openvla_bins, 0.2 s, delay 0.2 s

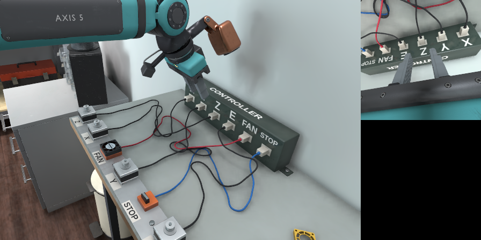R 47 -76 662, 37 59 71, -56 -47 68, 34. Camera 439, 5 -84 -55

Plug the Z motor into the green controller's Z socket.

done
